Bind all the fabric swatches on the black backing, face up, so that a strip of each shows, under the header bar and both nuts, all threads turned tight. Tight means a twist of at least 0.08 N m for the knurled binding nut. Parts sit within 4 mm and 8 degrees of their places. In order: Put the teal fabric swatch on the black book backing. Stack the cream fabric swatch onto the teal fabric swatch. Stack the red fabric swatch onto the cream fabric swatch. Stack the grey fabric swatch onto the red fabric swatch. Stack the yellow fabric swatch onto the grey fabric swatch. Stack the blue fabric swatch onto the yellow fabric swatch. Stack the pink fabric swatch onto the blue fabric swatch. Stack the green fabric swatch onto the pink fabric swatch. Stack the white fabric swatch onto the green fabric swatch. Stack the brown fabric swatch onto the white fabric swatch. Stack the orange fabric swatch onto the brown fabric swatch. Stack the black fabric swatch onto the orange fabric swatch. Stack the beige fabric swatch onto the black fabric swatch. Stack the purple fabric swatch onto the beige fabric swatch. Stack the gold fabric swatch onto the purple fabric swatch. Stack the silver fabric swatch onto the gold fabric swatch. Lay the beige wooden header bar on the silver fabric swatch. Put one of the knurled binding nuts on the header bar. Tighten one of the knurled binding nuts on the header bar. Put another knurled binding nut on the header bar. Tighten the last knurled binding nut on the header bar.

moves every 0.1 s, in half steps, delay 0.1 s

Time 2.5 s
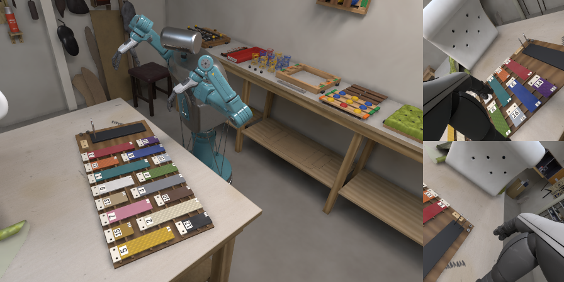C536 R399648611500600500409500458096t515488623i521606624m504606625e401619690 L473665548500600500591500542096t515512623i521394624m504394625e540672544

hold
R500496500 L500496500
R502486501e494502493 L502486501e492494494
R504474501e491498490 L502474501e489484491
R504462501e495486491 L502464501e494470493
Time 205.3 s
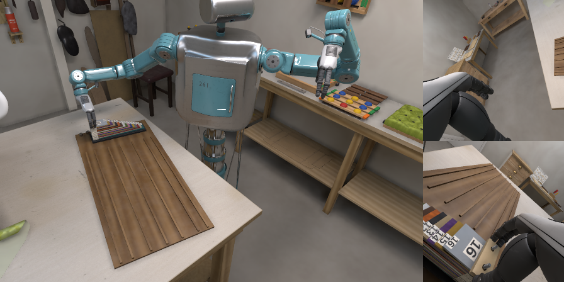C536 R359705565500600500548500412062t515507624i521584625m504585625e402656624 L597605487500600500523500597096t515512623i521394624m504394625e643609539

Rt500500502i501504502m501505501
Rt500490501i502517500m502514501
Rt500485499i503519498m502515500
Rt500484497m501516499
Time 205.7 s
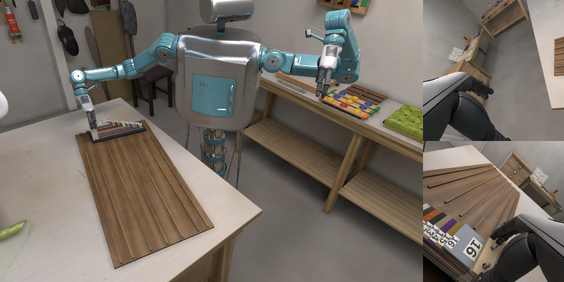C536 R359704565500600500548500412085t515498626i523600626m506597626e402656624 L597605487500600500523500597096t515512623i521394624m504394625e643609539

Rt500489497
hold
Rm500501500
hold
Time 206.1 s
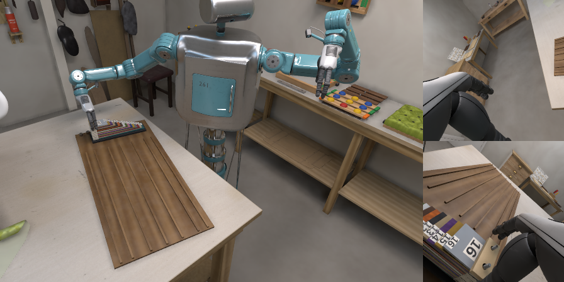C536 R359704565500600500548500412096t515488623i524605624m506606625e402656624 L597605487500600500523500597096t515512623i521394624m504394625e643609539

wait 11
R500480500t500508502i500498501m500498500
R498460501500502500500t500513502i500492501m500492500
R493452506500508500500t500516501i500489501m500488500
R489456512500514500500t500512500i500488500m500488500
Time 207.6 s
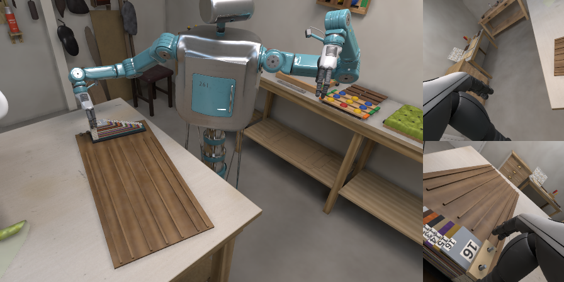C536 R358699565500600500547500412088t515497625i524599626m506601625e402655625 L597605487500600500523500597096t515512623i521394624m504394625e643609539

R478474519500524500500t500510500i500490500m500488500
R469492523500534500500t500512500i500490500m500488500
R466500526500538500500t500514500i500489500m500488500
R466500528500538500500t500512500i500490500m500488500
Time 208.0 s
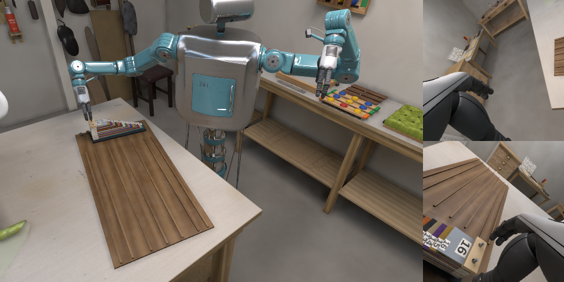C536 R352694570500600500525500403054t515514625i524583626m506583625e403655627 L597605487500600500523500597096t515512623i521394624m504394625e643609539

R466504528500540500500t500508500i500489500m500488500
R468512528500538500500t500502500i500495500m500495500
R476548519500526500500t500498500
R486586510500514500500t500506499i500496499m500497499
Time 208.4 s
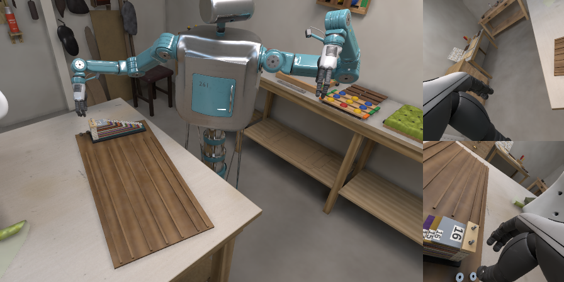C536 R346696575500600500501500400038t515521625i524574626m506574625e406657628 L597605487500600500523500597096t515512623i521394624m504394625e643609539

R495604504t500502500i500497500m500497500
R500600500t500506499i500496499m500496499
R502576499t500499500i500499500m501500500
R502552499
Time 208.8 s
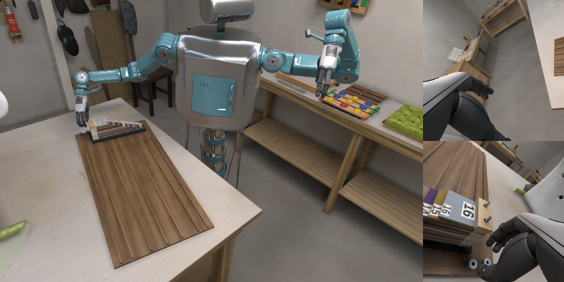C536 R345717576501600500498500400031t515525624i524570625m506571625e408663624 L597605487500600500523500597096t515512623i521394624m504394625e643609539

R500526500
hold
Rt500499500
hold
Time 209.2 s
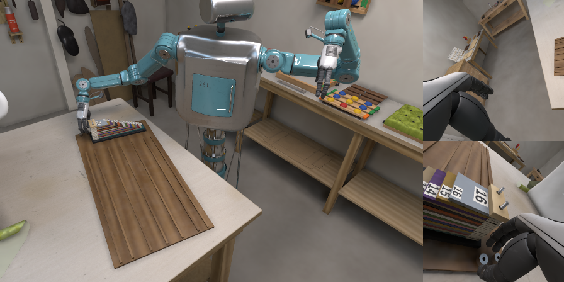C536 R346722576500600500498500400033t515523624i524571625m507572625e408664622 L597605487500600500523500597096t515512623i521394624m504394625e643609539

hold
hold
R500510500t500504500i500495500m499496500
R499518498
R499522498t500504500i500495500m500496500
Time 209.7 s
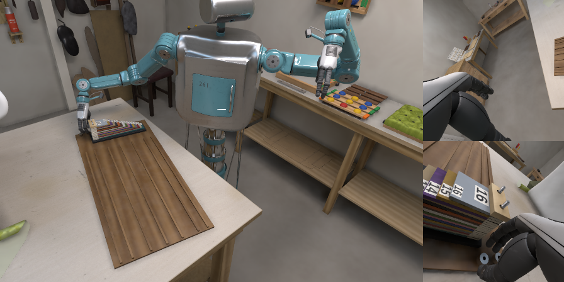C536 R345724576500600500498500400028t515525624i524567625m506569625e408664622 L597605487500600500523500597096t515512623i521394624m504394625e643609539

R500518500t500504500i500495500m500496500
R500512500i500495500m500496500
Rt500504500i500495500m500496500
Rt500504500i500495500m500496500
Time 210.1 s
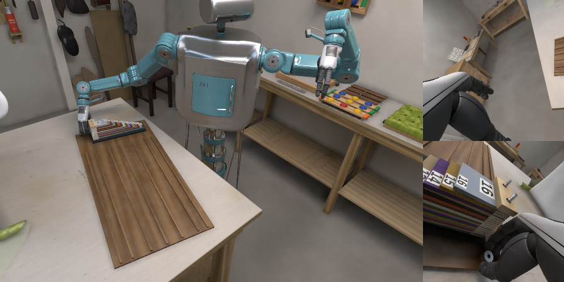C536 R345727576500600500498500400019t515529624i524562625m506564625e408665621 L597605487500600500523500597096t515512623i521394624m504394625e643609539

Rt500504500i500495500m500496500
Rt500501500i500494500m500496500
Rt500499500i500499499m500495500
Rm500495500
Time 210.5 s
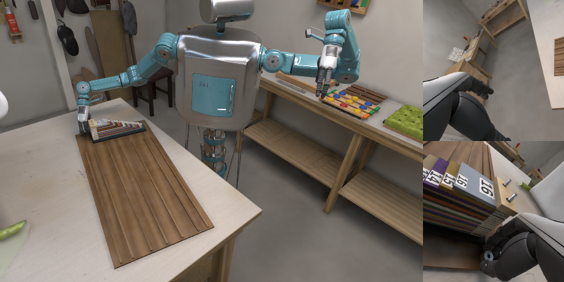C536 R345726576500600500498500400014t515530625i524558626m506559625e408664621 L597605487500600500523500597096t515512623i521394624m504394625e643609539

R500496500m500495500
R500480500m500495500
R500456500t500505499i499499500m500500499
R502428499500496500500t500510497i499497499m500499498
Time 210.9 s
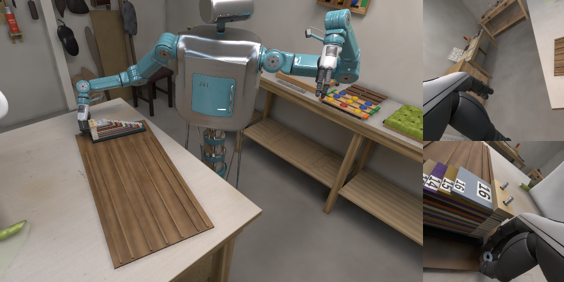C536 R345722576500600500498500400013t515529625i524559625m506555626e408664622 L597605487500600500523500597096t515512623i521394624m504394625e643609539

R503404497500490500500t501513497i499495499m500498498
R505394496500484500500t501509498
R505394496500480500500m499496498
R507410496500476500500t501509498i499494498
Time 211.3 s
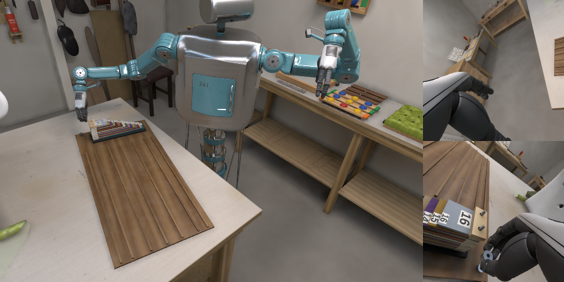C536 R346701575500600500508500400011t515532624i524559626m506556625e405657627 L597605487500600500523500597096t515512623i521394624m504394625e643609539

R509434495499470498500
R509466493499468498500
R509490493500468500500t501507498i499495498m500497499
R510500493500468500500t501506498m501498499
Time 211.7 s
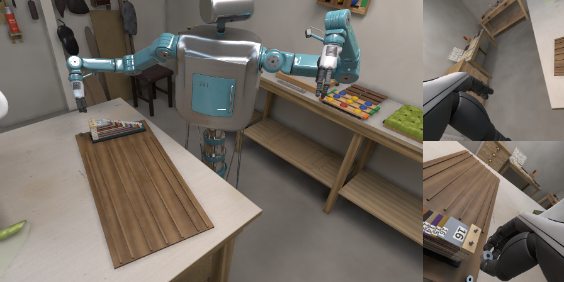C536 R348692574500600500530500405010t515532624i524559625m506555624e400652626 L597605487500600500523500597096t515512623i521394624m504394625e643609539

R510500493500470500500
R509500495500470500500i499496499
R509500495500468500500
R509502495499468498500e480480489
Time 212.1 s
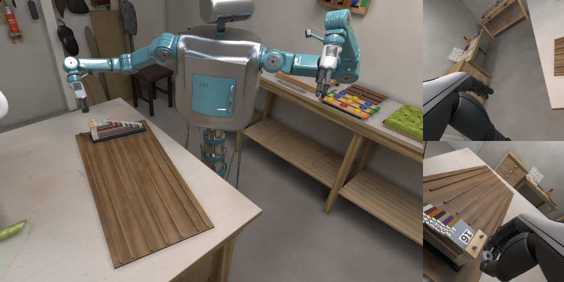C536 R351692573500600500554500416011t515532624i524559625m507556624e397650623 L597605487500600500523500597096t515512623i521394624m504394625e643609539

R510500493499470498500
R510500493500470500500
R510500493500468500500
R509500495500468500500
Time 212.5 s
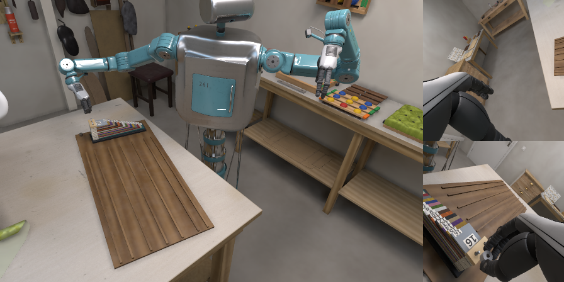C536 R353692571500600500570500428011t515532624i524559625m507556624e393646621 L597605487500600500523500597096t515512623i521394624m504394625e643609539

R509500495500468500500e485478490
R509500493500470500500e481470493
R509500493500470500500e483472490
R511500495500470500500e485474492
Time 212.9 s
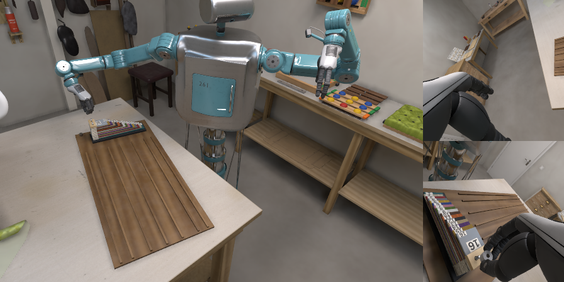C536 R355692570500600500584500446011t515532624i524559625m507556624e390641618 L597605487500600500523500597096t515512623i521394624m504394625e643609539

R509498495500470500500e485472490
R507500496500476500500e487480489
R505500496500484500500m499499500e492488492
R503500497500492500500
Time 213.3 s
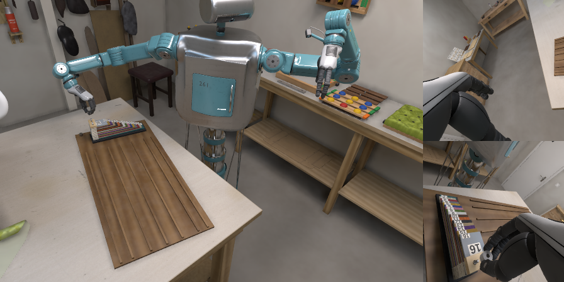C536 R356692569500600500592500461011t515532624i524559625m507556625e387637616 L597605487500600500523500597096t515512623i521394624m504394625e643609539

R502498499500496500500
R500500500
hold
hold
R499510498
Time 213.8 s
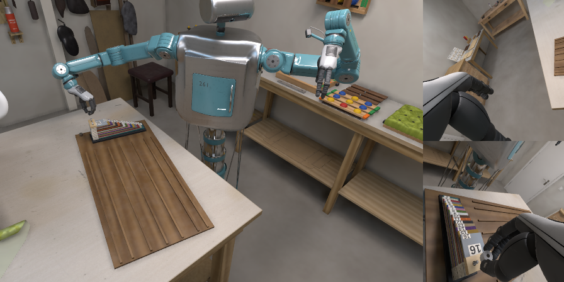C536 R356692569500600500593500463011t515532624i524559625m506556625e387637616 L597605487500600500523500597096t515512623i521394624m504394625e643609539

R501522498
R501528498
R499526498
R499520498
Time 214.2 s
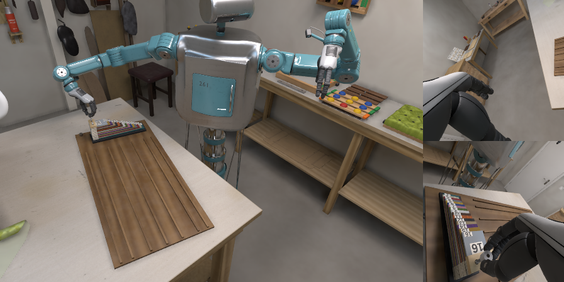C536 R356696569500600500593500463011t515532624i524559625m506556625e387638615 L597605487500600500523500597096t515512623i521394624m504394625e643609539

R499514498
R500508500
Rt501505499i499494498
R500500500
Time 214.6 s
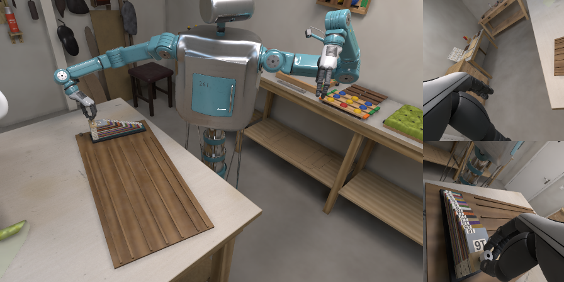C536 R356699569500600500593500463011t515532624i524559626m506556625e387638614 L597605487500600500523500597096t515512623i521394624m504394625e643609539

hold
R500500500
R500504500
R500506500500502500500
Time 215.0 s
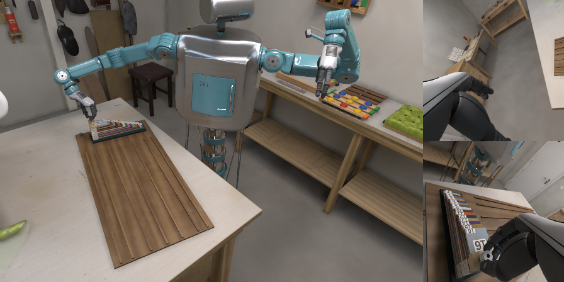C536 R356699568500600500593500463011t515531624i524559625m506556625e387639614 L597605487500600500523500597096t515512623i521394624m504394625e643609539

R498506501500510500500
R498504501500522500500
R498502501500542500500
R498500501500564500500
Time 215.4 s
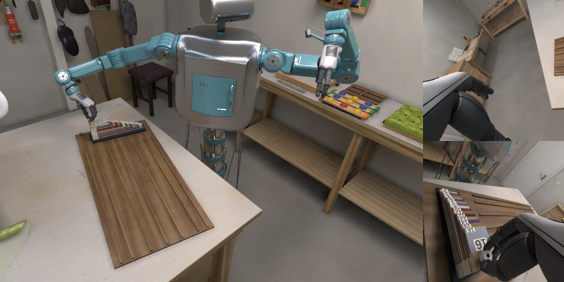C536 R356700569500600500588500453011t515532624i524559625m506556625e389641617 L597605487500600500523500597096t515512623i521394624m504394625e643609539

R498502501500584500500e549530563
R498502501500598500500
R499500502500606500500
R499500502500608500500t502507498m500498499
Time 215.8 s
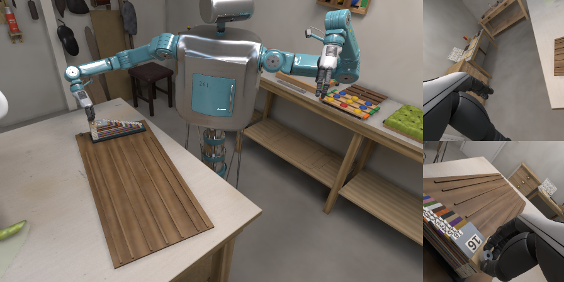C536 R356700569500600500533500406010t514532624i524558625m506556625e401648631 L597605487500600500523500597096t515512623i521394624m504394625e643609539

R499500502500608500500t502508498i498494498
R499502502500608500500i498493498
R501502502498608501500t502509498m500498499
R500500500498608501500i499492497e556542507
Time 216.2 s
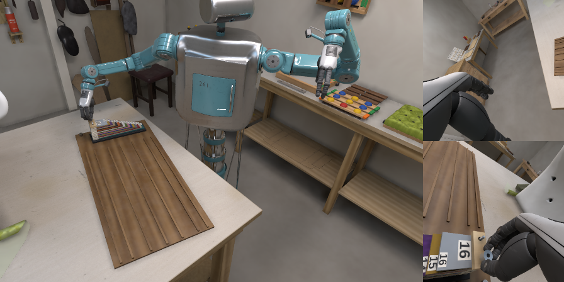C536 R356700569500600501466501406009t514532624i524559625m506555624e416653641 L597605487500600500523500597096t515512623i521394624m504394625e643609539

R500500500500608500500
R500502500500608500500
R501500502500610500500
R501500502500610500500
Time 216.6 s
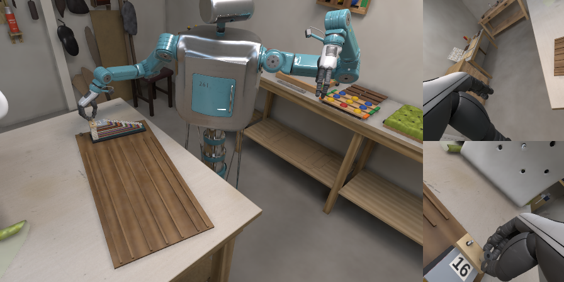C536 R356700570500600500409500458009t513532624i524558625m506555624e424666634 L597605487500600500523500597096t515512623i521394624m504394625e643609539

R500502500500610500500
R500500500500608500500t504509498m500498500
R500500500502608499500
R499500498502606499500e479532375
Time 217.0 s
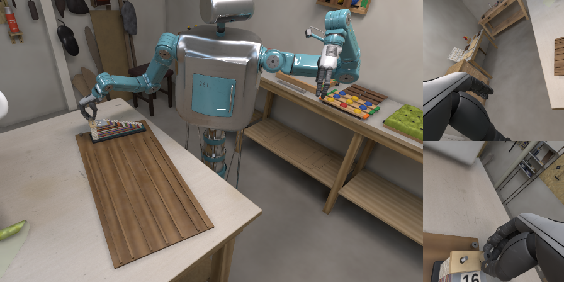C536 R356700570499600499406500534009t513532624i524557625m506554625e423677613 L597605487500600500523500597096t515512623i521394624m504394625e643609539

R498500499502588499500t505510498m500499500e513538349
R499500498501566498500e533530345
R503502497501554498500e528512363
R503502497501550498500e513496386
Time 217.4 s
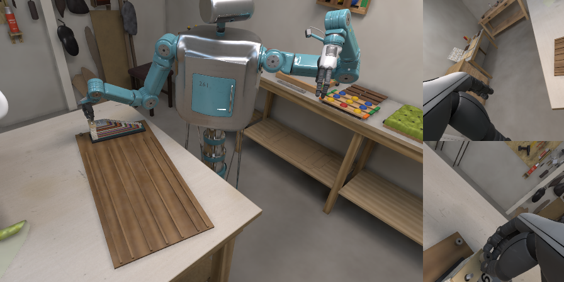C536 R356700570499600499441500581009t514532625i524558625m506554625e427683584 L597605486500600500523500597096t515512623i521394624m504394625e643609539

R501502498501550498500e503484399
R501500498501552498500e495476410
R501500498501536498500
Rt504508498m500500499
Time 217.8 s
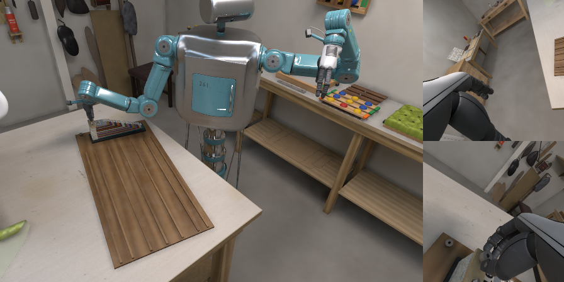C536 R357700570500600499474500597009t514532625i524558625m506554625e427680566 L597605487500600500523500597096t515512623i521394624m504394625e643609539

Rt504506498i498493498
Ri498494498
Rt503505498i498495498
Rt501502499i500498499e506498490
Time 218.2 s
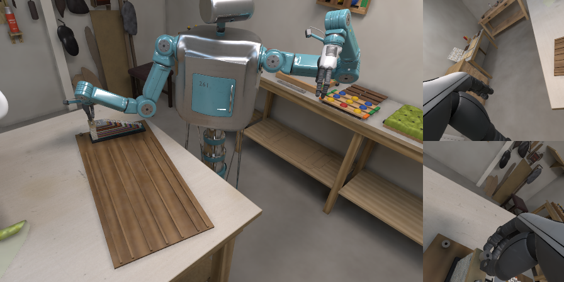C536 R357700570500600500477500597010t515532624i524559625m506554624e427679566 L597605487500600500523500597096t515512623i521394624m504394625e643609539

R500500500500498500500t499500500i501500500
R499500498500496500500t500499500i501501500m500502500
R500500500500494500500t500498500i500502500m500503500e507502496
R500494500500484500500t500498500m500503500e511506503
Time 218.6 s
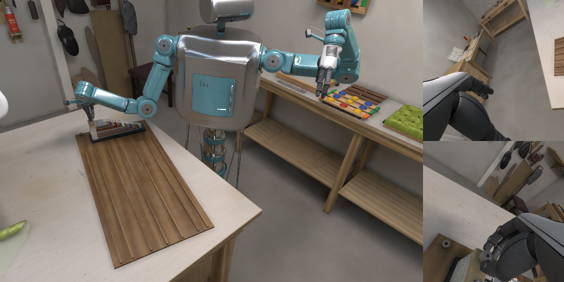C536 R357700570500600500475500597012t515531624i525560625m506555624e428679565 L597605487500600500523500597096t515512623i521394624m504394625e643609539

R500488500500470500500t500496500i500504500m500506501
R500488500500446500500t500496500i499506500m500509501
R500496500500424500500m500508501
R500500500500408500500t500499500e536528577
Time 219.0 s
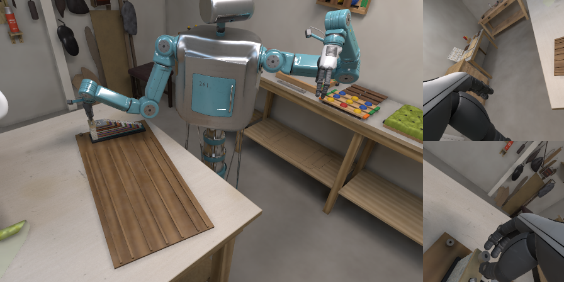C536 R357698570500600500447500585023t515527624i524565625m506563625e433683572 L597605487500600500523500597096t515512623i521394624m504394625e643609539

R500500500500400500500
R500500500500396500500
R500500500498394501500e515506604
R500500500498394501500
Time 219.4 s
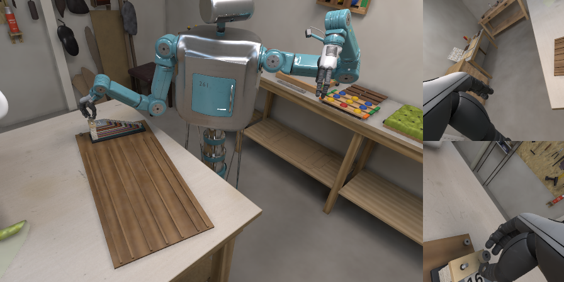C536 R357699569500600501404500528026t515526624i524567625m506566625e438686592 L597605487500600500523500597096t515512623i521394624m504394625e643609539

R500500500498394501500m501501500
R500500500498392499500
R498500501499392498500
R499500502499394498500
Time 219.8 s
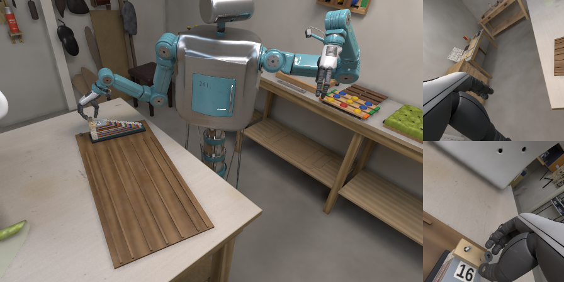C536 R357699569500600501413500451026t515526624i524567625m507567626e433682612 L597605487500600500523500597096t515512623i521394624m504394625e643609539

R499500502498394499500e443456556
R498498501498394499500
R498498501498394501500
R500500500500394500500
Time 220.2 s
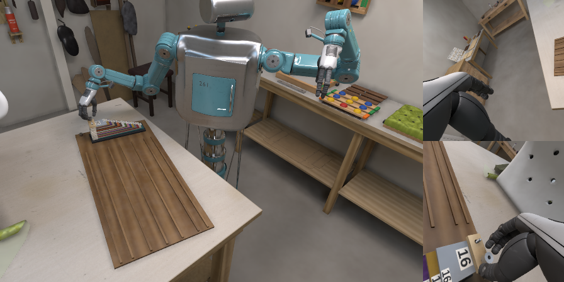C536 R357698569500600501472501404026t515526624i524567625m507567626e419671622 L597605487500600500523500597096t515512623i521394624m504394625e643609539

R500500500499394498500e416448490
R500498500499394498500e414440483
R499498498498394501500e414420489
R500498500498398501500e417404492
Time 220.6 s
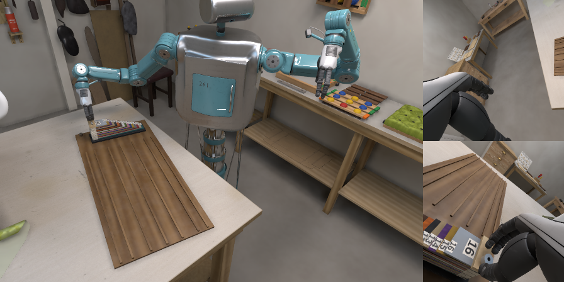C536 R357698569500600500556500417026t515526624i524567625m507567626e401658620 L597605486500600500523500597096t515512623i521394624m504394625e643609539

R501500502500408500500e426408481
R500506500500428500500e447432475
R500514500500450500500e466454476
R501512502500472500500e481476485
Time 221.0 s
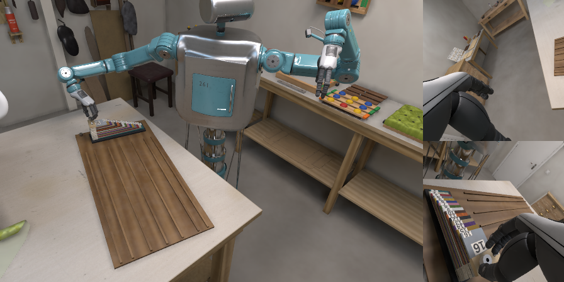C536 R357699569500600500589500455026t515526624i524567625m507567626e389643616 L597606486500600500523500597096t515512623i521394624m504394625e643609539

hold
hold
R499500498
hold
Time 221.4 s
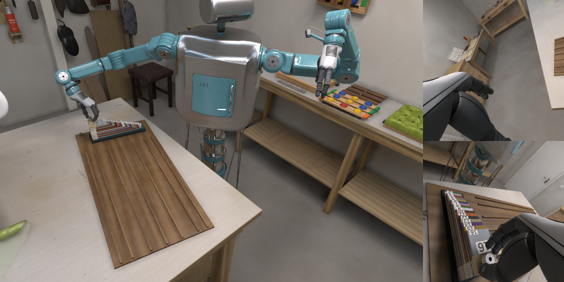C536 R357700569500600500593500462026t515526624i524567625m507567626e388641615 L597605487500600500523500597096t515512623i521394624m504394625e643609539

Rt501502500i500499500m500498500
R498500499500502500500t501505500i500495500m500494500
R496500499500504500500
R496500499500506500500t500499500i500495500m500494500
R498500499500508500500t500498500i500495500m500494500
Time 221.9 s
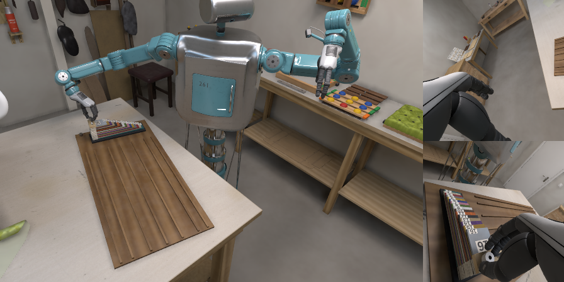C536 R356700569500600500592500460017t515529624i524562625m507561626e388642615 L597605487500600500523500597096t515512623i521394624m504394625e643609539

R499500498500508500500i500495500m500494500
R500500500500508500500i500495500m500496500
R501500502500506500500m499500499
R499502502500508500500t500505499i499498499m499497498
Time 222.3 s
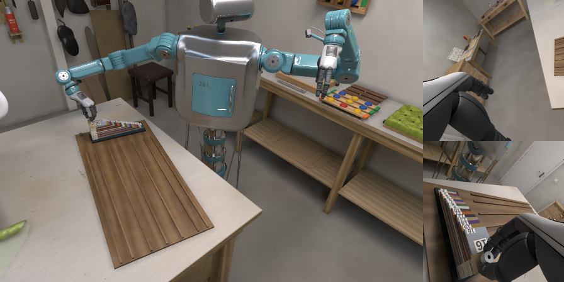C536 R356700569500600500589500454015t515527624i524558626m506558626e389642616 L597605487500600500523500597096t515512623i521394624m504394625e643609539

R498502501500522500500t501509498i499497498m499495497
R498500501500542500500t501511497i499496498m500493497
R500500500501570502500t501509498
R500500500501594502500i499495499
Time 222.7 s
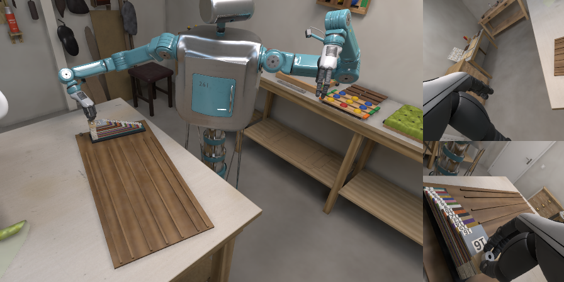C536 R356701569500600501565501424012t515531624i524557625m507557625e394646622 L597605486500600500523500597096t515512623i521394624m504394625e643609539

R500500500500606500500
R498500501500608500500e578536563
R499500502500610500500
R499500502498610501500
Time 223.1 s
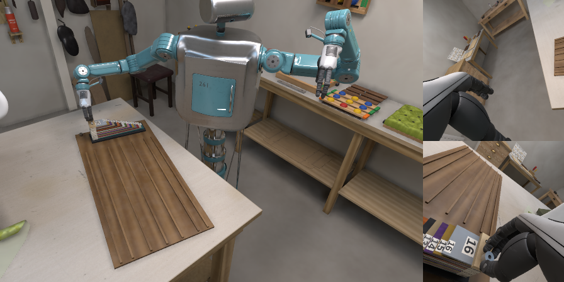C536 R356700569500600501501501400011t515531624i524557625m507557625e409654634 L597605486500600500523500597096t515512623i521394624m504394625e643609539

R501502502498610501500
R502502499500608500500e566544506
R502502499500608500500
R502502499500610500500
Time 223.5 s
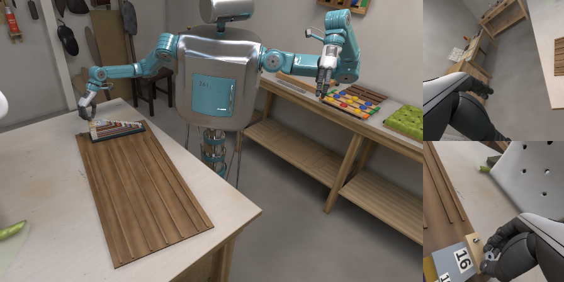C536 R356700569500600500430500429011t515531624i524557625m507558625e423663636 L597605487500600500523500597096t515512623i521394624m504394625e643609539

R502502499500610500500e533572432
R502502499500610500500
R502500499502610499500
R502500499502610499500
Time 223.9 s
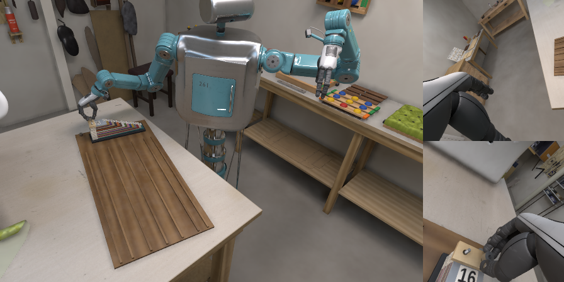C536 R355700570500600499400500501011t515531624i524557626m507558625e427677620 L597605487500600500523500597096t515512623i521394624m504394625e643609539

R504500499502610499500
R504500499502608499500
R501500498502598499500e484514378
R501500498502586499500e508512350
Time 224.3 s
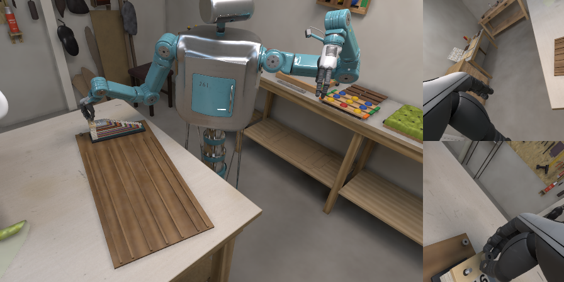C536 R355701570499600499435500576012t515530624i524557625m507557625e424682596 L597605487500600500523500597096t515512623i521394624m504394625e643609539

R501500498501576498500e517500341
R503500497501566498500e509484364
R503500495501556498500e498476399
R503500495502534499500
